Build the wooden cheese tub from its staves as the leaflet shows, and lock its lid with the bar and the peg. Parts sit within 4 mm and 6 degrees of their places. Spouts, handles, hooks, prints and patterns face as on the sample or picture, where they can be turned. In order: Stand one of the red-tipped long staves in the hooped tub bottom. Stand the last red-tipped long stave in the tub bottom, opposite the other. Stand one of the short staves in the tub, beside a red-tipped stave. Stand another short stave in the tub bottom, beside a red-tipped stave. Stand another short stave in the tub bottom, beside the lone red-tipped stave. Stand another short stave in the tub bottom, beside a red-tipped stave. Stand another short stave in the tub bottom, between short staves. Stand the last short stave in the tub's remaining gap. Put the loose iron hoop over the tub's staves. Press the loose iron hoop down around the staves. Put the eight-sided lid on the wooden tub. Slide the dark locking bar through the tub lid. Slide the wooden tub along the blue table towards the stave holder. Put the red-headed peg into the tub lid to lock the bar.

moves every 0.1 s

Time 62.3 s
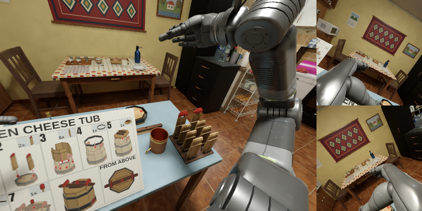C533 R508503351412534532529487595096t515488623i521606624m504606625r487607622l472604602e598545322 L422539301551529581577526442096t515512623i521394624m504394625r487393622l472396602e404606216 E455527

R500500498 L500501498
R500498498 L500499498
R501493496e503494497 L501493497e502491503
R502486495501500500500e505486495 L501485496e505485502
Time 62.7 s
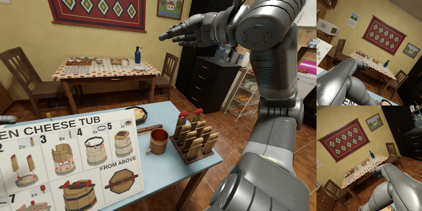C533 R507503352412534532529488595096t515488623i521606624m504606625r487607622l472604602e598546322 L422539301551529581577526442096t515512623i521394624m504394625r487393622l472396602e403606216 E455527

R502480495e507479493 L501480497501500501500e508479499
R501478497e507474493 L501478498e507475499
R500474498e507469491 L501474498e506471501
R499473499500500501500e506469491 L500474498e505470502
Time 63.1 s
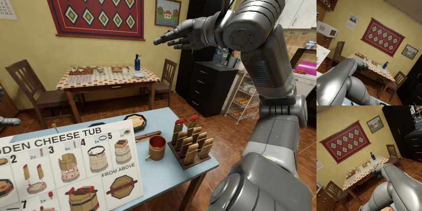C531 R503503355412534532529487595096t515488623i521606624m504606625r487607622l472604602e596545323 L418539304551529581577527443096t515512623i521394624m504394625r487393622l472396602e401607220 E455527

R500476499e506472493 L499477499e505473501
R500479499500500500500e505474494 L499479499e505475500
R500480498e505475495 L499481499e506477499
R499480498e504475495 L500480498e506477499
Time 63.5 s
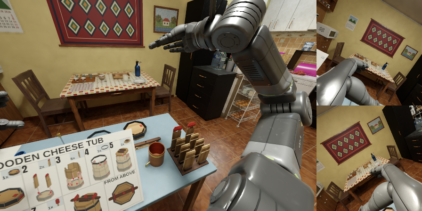C530 R499504359411534532529487595096t515488623i521606624m504606625r487607622l472604602e595543323 L414540308551529581577526443096t515512623i521394624m504394625r487393622l472396602e400607221 E455527

R499479498e504474495 L500480498e505476500
R499480499e504475495 L499481499e504476500
R500480499e504476496 L499481499e504476500
R500480499e503476496 L499480498e504476500
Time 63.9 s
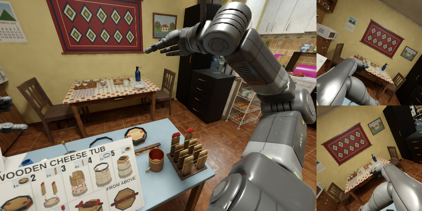C529 R496505362411534531529487595096t515488623i521606624m504606625r487607622l472604602e594542324 L411541311550529581578526443096t515512623i521394624m504394625r487393622l472396602e399608223 E455527

R500478498e503474496 L500479498e504475502
R499479498e503475496 L500480499e504476502
R499480498e502475497 L499481499500500499500e504476502
R499480499e502475497 L499480499e503476502
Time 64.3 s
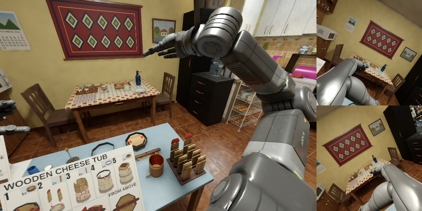C528 R494505364411534532529487595096t515488623i521606624m504606625r487607622l472604602e593541324 L409542313551528581578526443096t515512623i521394624m504394625r487393622l472396602e399608223 E455527

R499480499e502475497 L499480498e503476503
R500481498e502476497 L500481498e503478503
R500484498500500500500e502480499 L500485498e504480501
R500490498e501486500 L500490498e504486501
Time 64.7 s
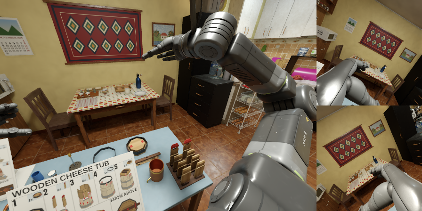C528 R493507365411534532529487595096t515488623i521606624m504606625r487607622l472604602e593540323 L408544314551528581578526443096t515512623i521394624m504394625r487393622l472396602e399609224 E455527

Le503492503
hold
L500500498
hold
hold
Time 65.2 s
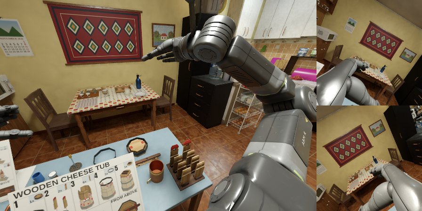C528 R493508365411534532529487595096t515488623i521606624m504606625r487607622l472604602e594539323 L408544314551528581578526443096t515512623i521394624m504394625r487393622l472396602e400609223 E455527

hold
E507504
E530516
E560533
E585546
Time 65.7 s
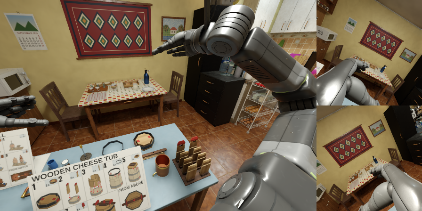C531 R508507365415534541539487591096t515488623i521606624m504606625r487607622l472604602e603538313 L417543323559528576571526435096t515512623i521394624m504394625r487393622l472396602e400608234 E461531

E592550
R499499498 E575541
hold
hold
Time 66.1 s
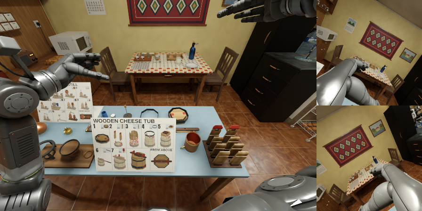C541 R552503357433534566567487573096t515488623i521606624m504606625r487607622l472604602e625534276 L453539347581528552546526415096t515512623i521394624m504394625r487393622l472396602e407604269 E481541

hold
hold
hold
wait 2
E496501
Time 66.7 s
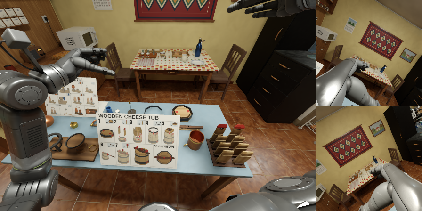C542 R555502356435534568568487572096t515488623i521606624m504606625r487607622l472604602e626534273 L456539348582528550544526414096t515512623i521394624m504394625r487393622l472396602e408604271 E482542

E477507
E446515
E411525
E383533
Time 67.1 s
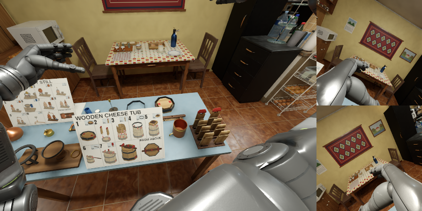C545 R531501364424534555554487583096t515488623i521606624m504606625r487607622l472604602e616533296 L435538338571528564559526423096t515512623i521394624m504394625r487393622l472396602e402603254 E471545

E365538
E363538
E374535
E399528
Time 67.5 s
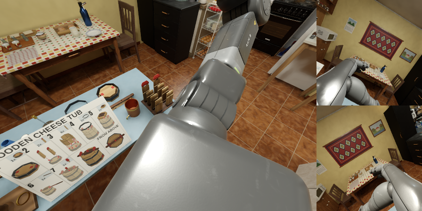C555 R445498359406534498494487599096t515488623i521606624m504606625r487607622l472604602e554529355 L384534281519528594593526474096t515512623i521394624m504394625r487393622l472396602e408599193 E435555

E435518
hold
hold
hold
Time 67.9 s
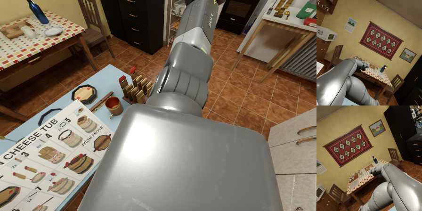C558 R425497349408534483478487597096t515488623i521606624m504606625r487607622l472604602e533529363 L377534262503528596596526489096t515512623i521394624m504394625r487393622l472396602e415599179 E425558

hold
hold
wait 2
B498498500
B495493501
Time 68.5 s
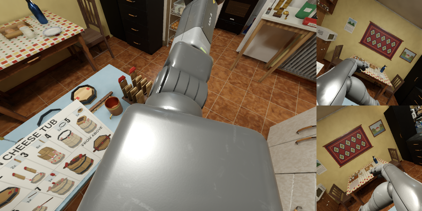C558 R425497349408534483477487597096t515488623i521606624m504606625r487607622l472604602e533529363 L377534262503528596596526489096t515512623i521394624m504394625r487393622l472396602e416599180 E425558

B490486502
B485478503
B480472504
B476466506
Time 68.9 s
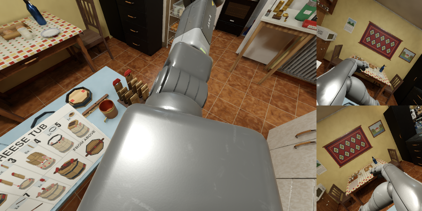C558 R425497350408534483477487597096t515488623i521606624m504606625r487607622l472604602e531530364 L378534263503528596596526489096t515512623i521394624m504394625r487393622l472396602e413599181 E425558

B473461507
B470456507
B467451507
B465448508
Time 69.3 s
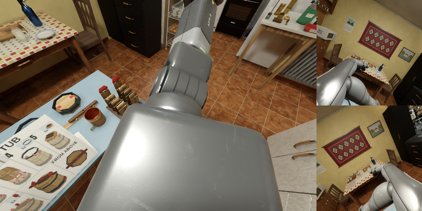C558 R425497350408534483477487597096t515488623i521606624m504606625r487607622l472604602e533530365 L377534263503528596596526489096t515512623i521394624m504394625r487393622l472396602e415599182 E425558

R503501501500500500500 B464446509
B461444509
B460442509
B460443509
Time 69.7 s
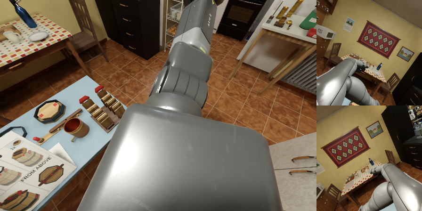C558 R425497350408534483477487597096t515488623i521606624m504606625r487607622l472604602e529529362 L377534263503528596596526489096t515512623i521394624m504394625r487393622l472396602e411599179 E425558

B460443509
B461445508
B463448508
B464450508
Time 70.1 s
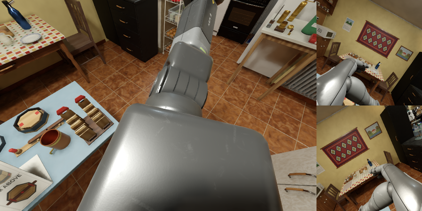C558 R425497350408534483477487597096t515488623i521606624m504606625r487607622l472604602e530529362 L377534262503528596596526489096t515512623i521394624m504394625r487393622l472396602e411599179 E425558

B467454507
B471458506
B474463505
B478469505
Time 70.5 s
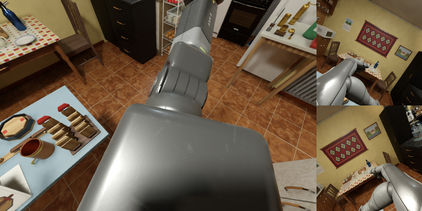C558 R424497349408534483477487597096t515488623i521606624m504606625r487607622l472604602e530529362 L377533262503528596596526489096t515512623i521394624m504394625r487393622l472396602e412599179 E425558

B482475504
B487481503
B492488502
hold
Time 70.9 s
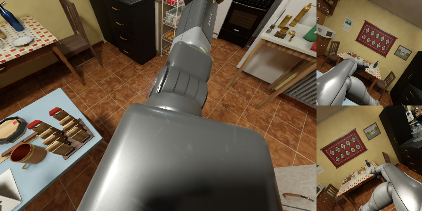C558 R424497349408534483477487597096t515488623i521606624m504606625r487607622l472604602e531528363 L376533262503528596596526490096t515512623i521394624m504394625r487393622l472396602e414599180 E425558

B499498503
B498495508
B497490515
B496485522
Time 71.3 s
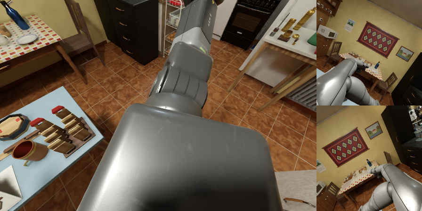C558 R425497350408535483477487596096t515488623i521606624m504606625r487607622l472604602e534529365 L377534263503528596596526490096t515512623i521394624m504394625r487393622l472396602e415599182 E425558

B494480528
B492475533
B492471539
B492468546
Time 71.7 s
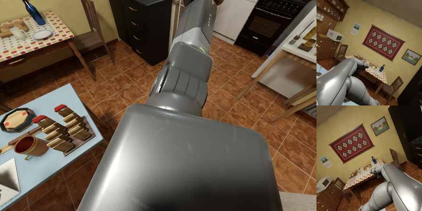C558 R425497350408534483477487597096t515488623i521606624m504606625r487607622l472604602e533529363 L377534263503528596596526489096t515512623i521394624m504394625r487393622l472396602e412599182 E425558

B491465551
B489461556
R500501499 B489457561
B488454565
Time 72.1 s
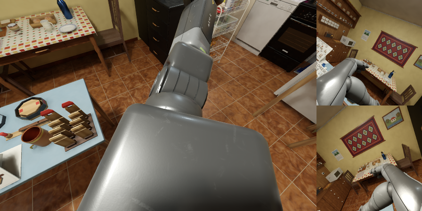C558 R425497350408534483477487597096t515488623i521606624m504606625r487607622l472604602e532529365 L377534263503528596596526489096t515512623i521394624m504394625r487393622l472396602e415599182 E425558

B488452568
B487449572
B487446576
B487444579
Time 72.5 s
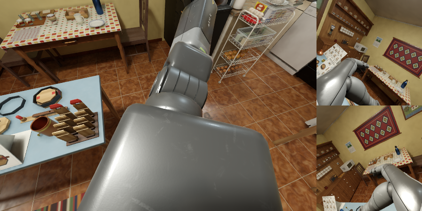C558 R425497350408534483477487597096t515488623i521606624m504606625r487607622l472604602e535529360 L377534263503528596596526490096t515512623i521394624m504394625r487393622l472396602e412598181 E425558

B487443581
B486442582
B486441583
B486441584
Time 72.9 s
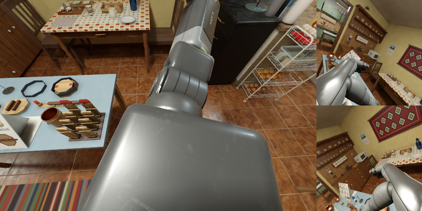C558 R426497347408534483477487597096t515488623i521606624m504606625r487607622l472604602e534526359 L378533259503529596596526489096t515512623i521394624m504394625r487393622l472396602e416598175 E425558

B486441583
B486440584
B486440584
B487442582
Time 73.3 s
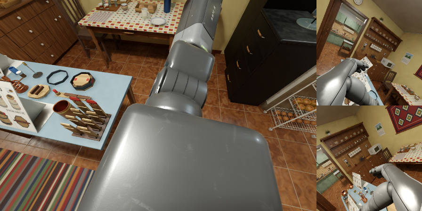C558 R423496345408534483477487596096t515488623i521606624m504606625r487607622l472604602e532522355 L375532258503528596596526490096t515512623i521394624m504394625r487393622l472396602e408598175 E425558

B487444580
B487446577
B486446576
B487449571
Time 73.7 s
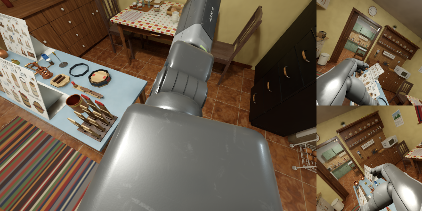C558 R422497348408534482477488597096t515488623i521606624m504606625r487607622l472604602e530523357 L374533261503528596596526489096t515512623i521394624m504394625r487393622l472396602e407598178 E425558

B488452568
B489455564
B489459559
B490462554
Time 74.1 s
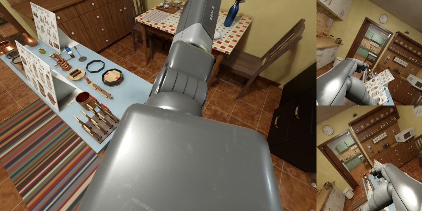C558 R421497347408534483477487596096t515488623i521606624m504606625r487607622l472604602e530522358 L373533260503528596596526490096t515512623i521394624m504394625r487393622l472396602e409598177 E425558

B491466549
B492469544
B493474538
B493478532
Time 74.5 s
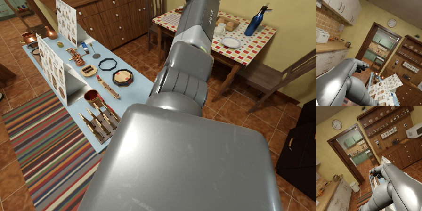C558 R423497349408535483477487596096t515488623i521606624m504606625r487607622l472604602e533525363 L375534261503528596596525490096t515512623i521394624m504394625r487393622l472396602e415597180 E425558

B494482526
B495486519
B497491513
B499496506
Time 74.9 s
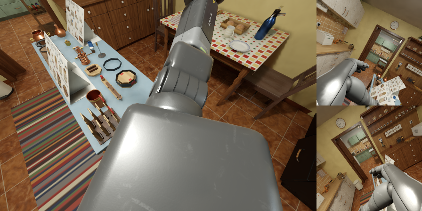C558 R425497349408534483477487597096t515488623i521606624m504606625r487607622l472604602e532527363 L377533262503528596596526489096t515512623i521394624m504394625r487393622l472396602e413597180 E425558

hold
hold
hold
hold
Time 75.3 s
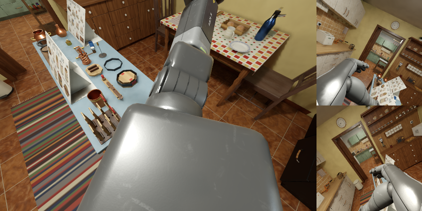C558 R425497350408534483477487597096t515488623i521606624m504606625r487607622l472604602e533527364 L377533263503528596596526490096t515512623i521394624m504394625r487393622l472396602e415597182 E425558

hold
R501499499 E510490
E533466
E560438
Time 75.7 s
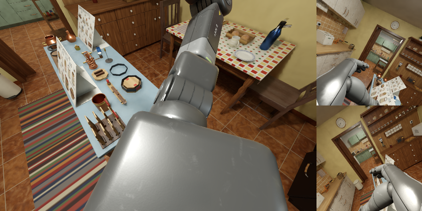C555 R430498352407534487482487597096t515488623i521606624m504606625r487607622l472604602e538528362 L378534267507528596595526485096t515512623i521394624m504394625r487393622l472396602e412598184 E428555

L499500497 E575423
E569430
E544455
hold
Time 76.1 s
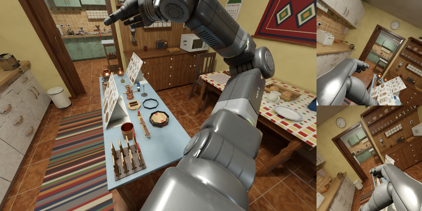C538 R468503364407534515511487599096t515488623i521606624m504606625r487607622l472604602e574534341 L394540298535528589587526458096t515512623i521394624m504394625r487393622l472396602e402604209 E445538

hold
hold
hold
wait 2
B500498500
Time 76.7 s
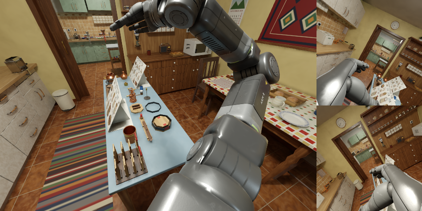C537 R470504364407534516512487598096t515488623i521606624m504606625r487607622l472604602e576534340 L394540299536528589586526457096t515512623i521394624m504394625r487393622l472396602e401604210 E445537

B502490500
B504478500
B505470500
B504471500
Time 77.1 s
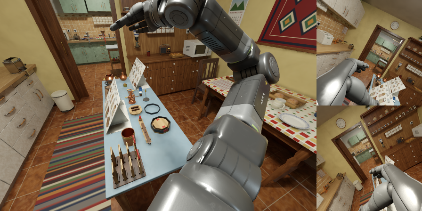C537 R470503364408534516512487598096t515488623i521606624m504606625r487607622l472604602e578535344 L395540300536528589586526457096t515512623i521394624m504394625r487393622l472396602e403604214 E445537

B502483500
hold
hold
hold
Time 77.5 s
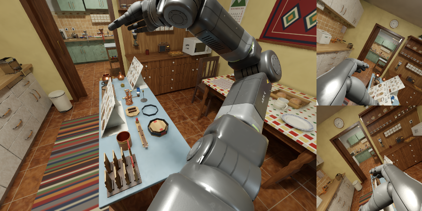C537 R469504363407534516512487598096t515488623i521606624m504606625r487607622l472604602e575532338 L394540298536529589586526457096t515512623i521394624m504394625r487393622l472396602e400604207 E445537

hold
hold
hold
hold
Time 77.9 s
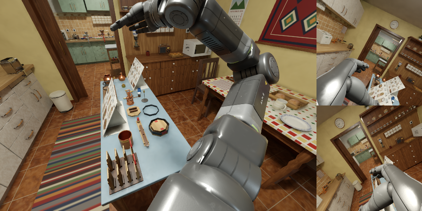C537 R470504364407534516512487598096t515488623i521606624m504606625r487607622l472604602e576535340 L395540299536528589586526457096t515512623i521394624m504394625r487393622l472396602e401604210 E445537

hold
hold
hold
L500499499
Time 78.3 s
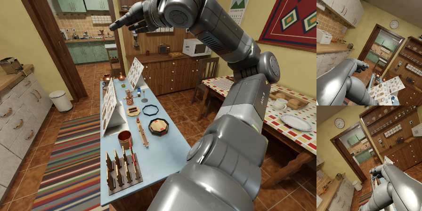C537 R470503364407534516512487598096t515488623i521606624m504606625r487607622l472604602e576534340 L394540299536528589586526457096t515512623i521394624m504394625r487393622l472396602e401604210 E445537

Rr500498500
Ri501500500m501500500r500475500l501490505
R500499500i502500500m502500500r501445484l504460505
Rr502440459l507438484
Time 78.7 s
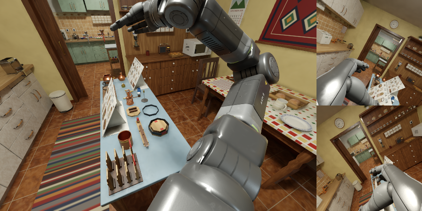C537 R470504364407534516512487598096t515488623i522606624m504606625r487592622l472599605e576535340 L395540299536528589586526457096t515512623i521394624m504394625r487393622l472396602e401604210 E445537

Ri502500500r503460446l506447457
Rr501486461l503474455
Rr501499483l500497472
Rr500500495l500500493
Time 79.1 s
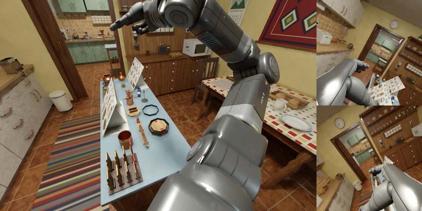C537 R470504364407534516512487598096t515488623i524605624m506606625r490540568l478538563e576535340 L395540299536528589586526457096t515512623i521394624m504394625r487393622l472396602e401604210 E445537

Rl501500498
R500500499r500500499l501500498
R500502500500500498500
R500505501500499496500
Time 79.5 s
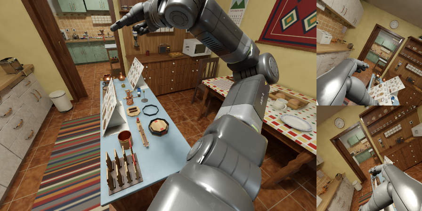C537 R470504365408535516512487598096t515488623i524605624m506606625r490540566l479539560e576535340 L395540299536528589586526457096t515512623i521394624m504394625r487393622l472396602e401604210 E445537

R501509503501499494500
R502513504501498493500e502508501
R502516505501498491500e502506500
R502518506501497489500e502507501
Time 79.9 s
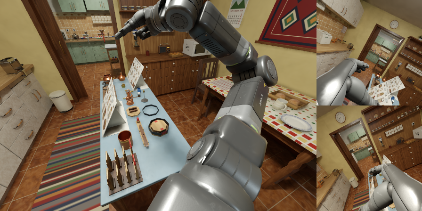C537 R471510367411544514508485599096t515488623i524605624m506606625r490540566l479539560e576537341 L395540299536528589586526457096t515512623i521394624m504394625r487393622l472396602e401604210 E445537

R502522506502496487500e502510502
R502526506502494485500e500512503
R502529505502493484500e498513504
R501531504502491483500e499513504
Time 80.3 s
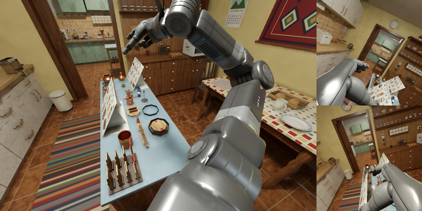C537 R472520369420559510499482598096t515488623i524605624m506606625r490540566l479539560e576542342 L395540299536528589586526457096t515512623i521394624m504394625r487393622l472396602e401604210 E445537

R501534503502489482500e498513504
R500536501502486481500e496514505
R499538498503484480500e496514505
R498538495504481480500e494514506
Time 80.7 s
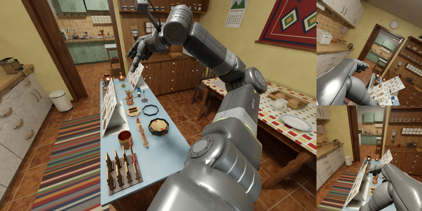C537 R473537370439579498474482595096t515488623i524605624m506606625r490540566l479539560e575547344 L395540299536528589586526457096t515512623i521394624m504394625r487393622l472396602e401604210 E445537

R497539493504478480500e493515507
R496539490504475480500e491515507
R496538488505473481500e489514508
R495537486506470482500e488512508 Le501500501
